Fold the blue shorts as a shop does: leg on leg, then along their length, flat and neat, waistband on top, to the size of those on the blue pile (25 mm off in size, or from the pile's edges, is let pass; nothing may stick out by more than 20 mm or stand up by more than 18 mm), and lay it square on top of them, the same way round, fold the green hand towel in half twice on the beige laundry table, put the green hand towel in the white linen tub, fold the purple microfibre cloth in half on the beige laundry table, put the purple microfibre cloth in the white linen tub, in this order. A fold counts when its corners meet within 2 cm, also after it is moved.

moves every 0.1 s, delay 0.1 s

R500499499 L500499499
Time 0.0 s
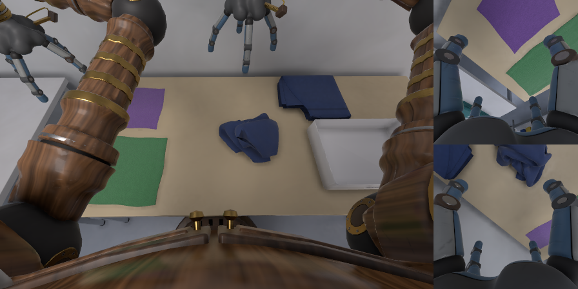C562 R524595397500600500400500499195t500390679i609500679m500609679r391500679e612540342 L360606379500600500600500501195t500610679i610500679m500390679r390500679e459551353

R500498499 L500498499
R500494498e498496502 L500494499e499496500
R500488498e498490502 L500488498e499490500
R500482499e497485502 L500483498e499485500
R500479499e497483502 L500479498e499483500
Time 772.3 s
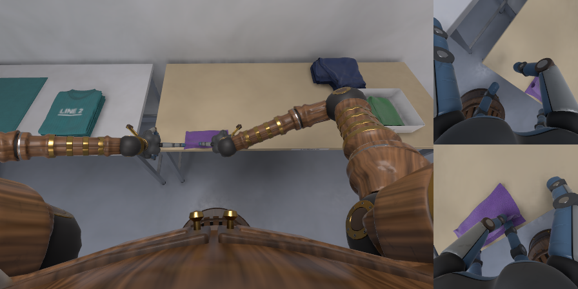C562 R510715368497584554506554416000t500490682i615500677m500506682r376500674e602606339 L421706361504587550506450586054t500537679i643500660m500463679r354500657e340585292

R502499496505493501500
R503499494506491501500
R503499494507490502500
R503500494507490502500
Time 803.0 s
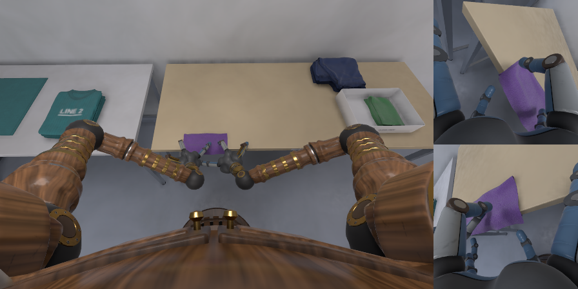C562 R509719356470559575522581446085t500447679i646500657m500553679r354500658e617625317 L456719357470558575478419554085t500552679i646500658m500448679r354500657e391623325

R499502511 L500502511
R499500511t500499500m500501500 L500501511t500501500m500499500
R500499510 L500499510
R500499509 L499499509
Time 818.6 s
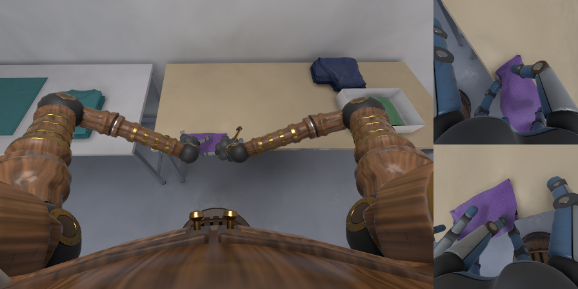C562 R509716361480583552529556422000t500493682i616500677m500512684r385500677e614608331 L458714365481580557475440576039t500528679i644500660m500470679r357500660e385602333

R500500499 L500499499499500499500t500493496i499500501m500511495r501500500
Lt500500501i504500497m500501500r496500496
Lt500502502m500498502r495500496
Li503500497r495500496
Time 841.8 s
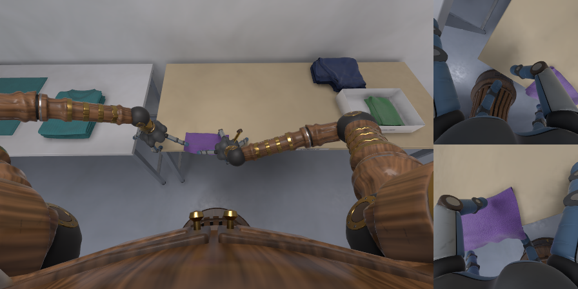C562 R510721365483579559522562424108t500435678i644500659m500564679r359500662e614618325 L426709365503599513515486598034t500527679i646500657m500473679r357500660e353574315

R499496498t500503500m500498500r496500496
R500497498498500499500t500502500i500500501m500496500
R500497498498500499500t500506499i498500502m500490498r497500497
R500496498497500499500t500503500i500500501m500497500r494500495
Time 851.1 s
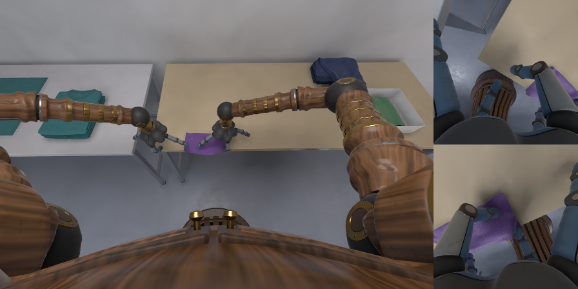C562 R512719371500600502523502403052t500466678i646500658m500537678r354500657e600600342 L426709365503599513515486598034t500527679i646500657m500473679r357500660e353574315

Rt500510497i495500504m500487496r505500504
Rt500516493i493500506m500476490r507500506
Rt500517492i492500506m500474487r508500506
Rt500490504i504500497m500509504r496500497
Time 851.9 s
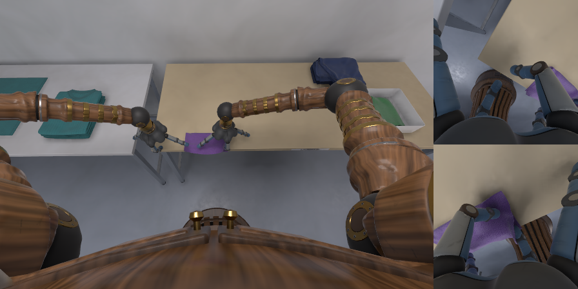C562 R512720371500600502523502403044t500468678i645500658m500531677r354500658e600600342 L426709365503599513515486598034t500527679i646500657m500473679r357500660e353574315

Rt500497501m500504502
Rt500497501
Rt500497501m500505502
hold
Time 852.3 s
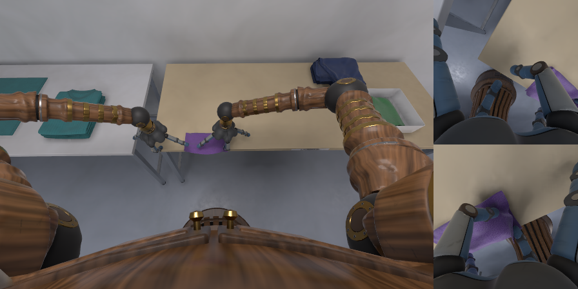C562 R512719371500600502523502403047t500466679i646500658m500532678r354500658e600600342 L426709365503599513515486598034t500527679i646500657m500473679r357500660e353574315

Rm500505502
hold
Rt500496501m500507502
R501501500m500508502
Rt500495500m500510502
R501501500t500496500
R500501500t500495500m500510502
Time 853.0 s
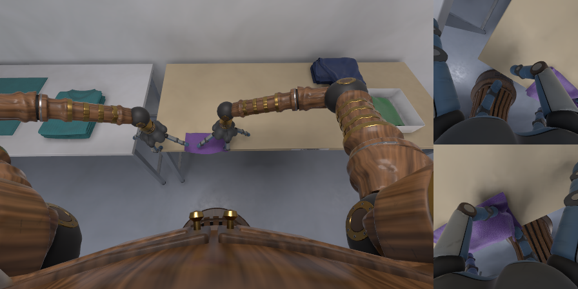C562 R512719371500600502523502403053t500462679i646500658m500536678r354500658e600600342 L426709365503599513515486598034t500527679i646500657m500473679r357500660e353574315

R500501501m500510502
hold
Rt500500499m499504501
Rt500507498i497500502m500491498r502500501
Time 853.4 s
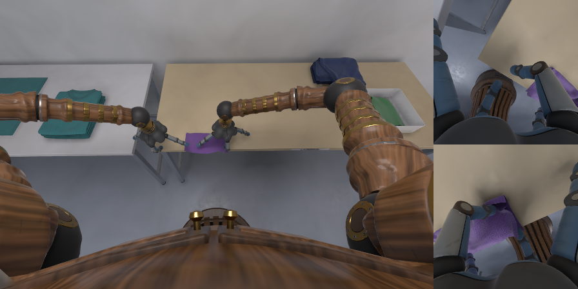C562 R512719372500600502523502403063t500458679i646500658m500541679r354500658e600600342 L426709365503599513515486598034t500527679i646500657m500473679r357500660e353574315

Rt500514495i493500506m500481493r505500504
Rt500519492i492500506m500471487r508500506
Rt500514494i492500506m500479490r508500506
Rt500503500i492500506m500495499r508500506
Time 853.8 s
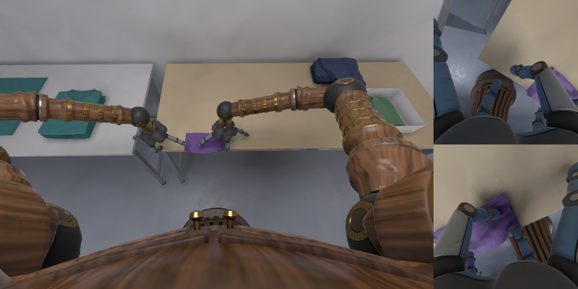C562 R512720372500600502523502403031t500472674i640500662m500523672r359500661e600600342 L426709365503599513515486598034t500527679i646500657m500473679r357500660e353574315

Rt500495505i492500505m500508507r508500506
Rt500493505i492500505m500511508r508500505
Rt500497503i492500505m500507505r508500505
Rt500503501i494500504m500500502r508500505
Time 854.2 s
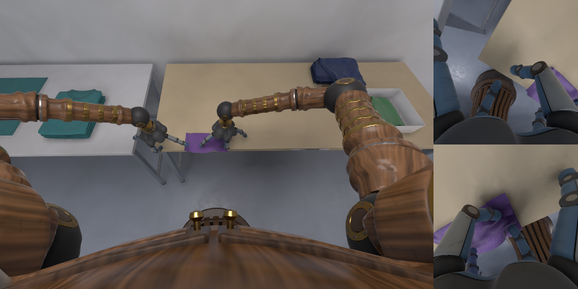C562 R512720372500600502523502403030t500472676i630500669m500522674r369500669e600600342 L426709365503599513515486598034t500527679i646500657m500473679r357500660e353574315

Ri497500502m500498502r503500502
Rt500501501i503500499m500499502r498500499
Ri507500496m500501501r493500496
Ri508500495r491500494
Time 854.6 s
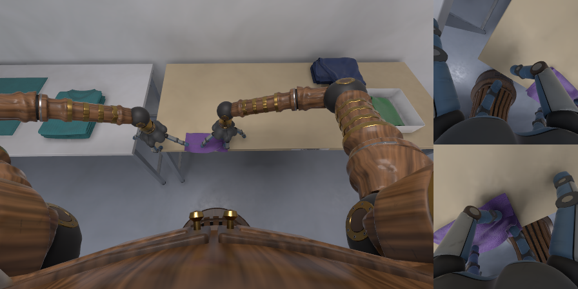C562 R512720372500600502523502403028t500475677i626500672m500523677r375500672e600600342 L426709365503599513515486598034t500527679i646500657m500473679r357500660e353574315

Ri508500495r492500494
Ri507500495r493500495
Rt500499501i505500496m500501501r494500496
Ri504500496r495500497
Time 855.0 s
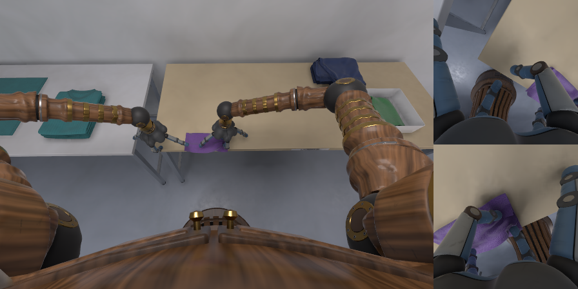C562 R512720372500600502523502403029t500475678i636500666m500523677r365500666e600600342 L426709365503599513515486598034t500527679i646500657m500473679r357500660e353574315

Ri504500497m500502501r497500497
Rm500501501r498500498
Ri502500498r497500498
R501499499t500503499i498500502m500496498r496500497
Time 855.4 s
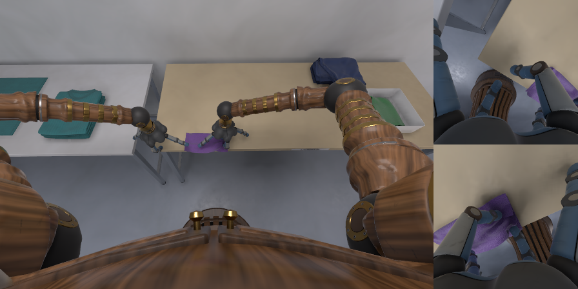C562 R512719372500600502523502403029t500475678i641500662m500524678r362500664e600600342 L426709365503599513515486598034t500527679i646500657m500473679r357500660e353574315

R500497500501500500500i495500504r499500499
R501495499504500501500t500502499i496500503m500498499r501500500
R501494497506500502500t500498500i502500498m500503501r498500498
R502494495506500502500t500495501i508500493m500507502r494500495
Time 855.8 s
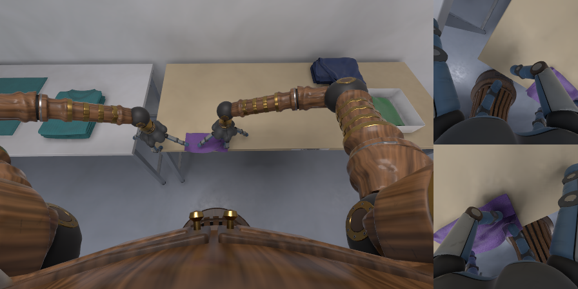C562 R512718372500600505523505403023t500477677i637500665m500520676r360500663e601600342 L426709365503599513515486598034t500527679i646500657m500473679r357500660e353574315

R502495494506500502500i508500493m500507502
R503496492507500502500t500496501
R503497490507500502500t500497501m500504501
R504498488506500501500e507501496
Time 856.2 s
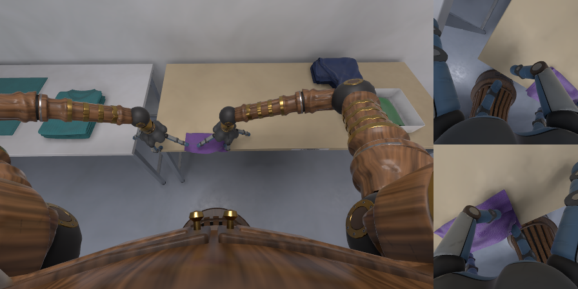C562 R512716370497599515523515404035t500472678i645500658m500527678r354500658e605600340 L426709365503599514515486598034t500527679i646500657m500473679r357500660e353574315

R504498487505500501500t500498500e507501496
R504498485504500501500t500498500m500503500e508503495
R505499485504500501500m500502500e508505494
R505500486504500501500t500497500m500503500e507505494
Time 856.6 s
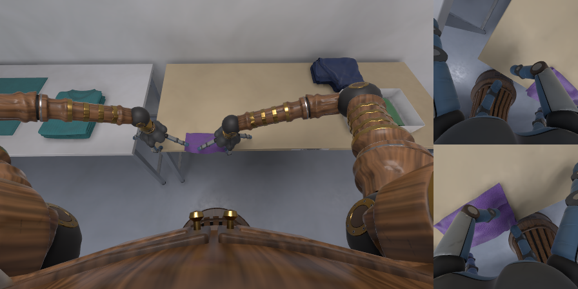C562 R513716365495597522522523405041t500469679i646500657m500530679r354500658e609601338 L426709365503599513515486598034t500527679i646500657m500473679r357500660e353574315

R504500487503500501500t500498500
R504499489502500501500t500497500m500503500
R504498491502500500500
R504498493t500498500m500503500
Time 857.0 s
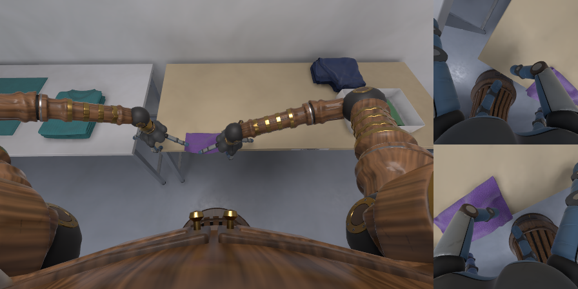C562 R515716360494596527522528406047t500466679i646500657m500533679r354500658e613603335 L426709365503599513515486598034t500527679i646500657m500473679r357500660e353574315

R503498495m500502500
R502499497
hold
hold
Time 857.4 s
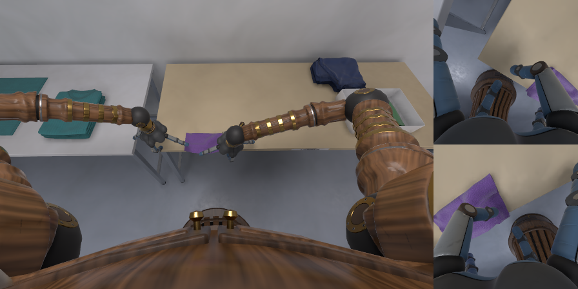C562 R516715358494596528522529407051t500465679i646500657m500536679r354500658e614603334 L426709365503599513515486598034t500527679i646500657m500473679r357500660e353574315

hold
hold
R501499499
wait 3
R501500498t500498500m500501500 L503499503500499500500t500502500m500498500
R502500497500498500500t500497500m500503500 L505498507500498500500t500503500m500497500
R503500497499497500500t500496500m500504500 L507497509500497500500t500504500m500495500
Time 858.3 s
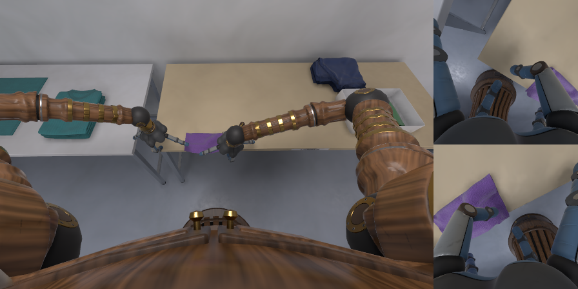C562 R516715358494596528522529407052t500464679i646500657m500536679r354500658e614603334 L426709366503599513515486598035t500528679i646500657m500473679r357500660e353575316

R503499497498497500500t500498500m500502500 L508497510500496500500m500497500
R503499496498497500500t500496500m500504500 L508496511500495500500t500505500m500495500
R503500496499497500500t500497500m500503500 L508496512500494501500t500503500m500497500
R503500497498497499500t500495500m500505500 L509496513500494501500t500505500m500494500
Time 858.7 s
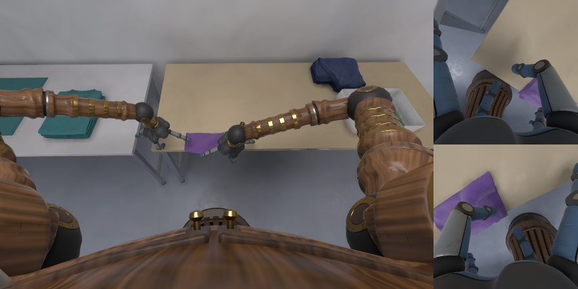C562 R517715356493596526526527407060t500460679i646500657m500540679r354500658e615601335 L429708371502599513509487599045t500532679i646500657m500468679r357500660e356576318

R503499497498496499500t500498500m500503500 L511496514500494500500t500502500m500497500
R504498497498495500500t500496500m500505500 L511496515500493500500t500505500m500494500
R504499497497495500500t500498500m500503500 L512497515500493500500t500503500m500497500
R504499497497495499500t500495500m500505500 L513496515500493500500t500506500m500494500
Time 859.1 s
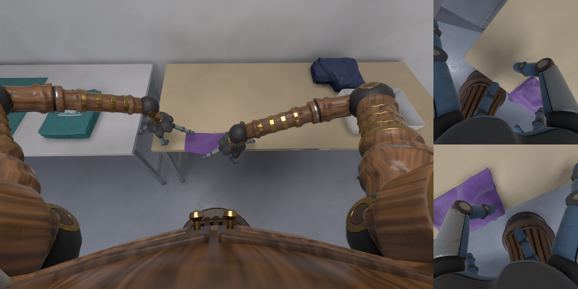C562 R518715355492597523532524408069t500456679i646500657m500545679r354500658e615598335 L433707377500599513499487599054t500537679i646500657m500463679r357500660e361577323

R504498497498495499500t500497500m500502500 L513496515500492500500t500503500m500497500
R504498498498495499500t500495500m500504500 L513496516501491500500t500505500m500494500
R504499497497495499500t500498500 L514497515500491500500t500503500m500497500
R504499497497494498500t500496500m500505500 L515498515500491500500t500505500m500494500
